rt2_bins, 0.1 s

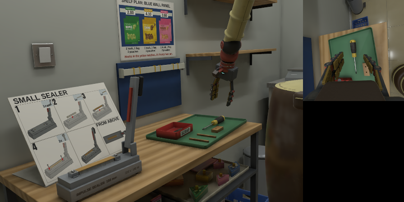R 768 -234 142, 39 -12 -91, -88 -33 -33, 70. Camera -318 636 380, 90 -41 -17, -42 -90 -5

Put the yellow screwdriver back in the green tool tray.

0 121 130 138 123 114 128 119
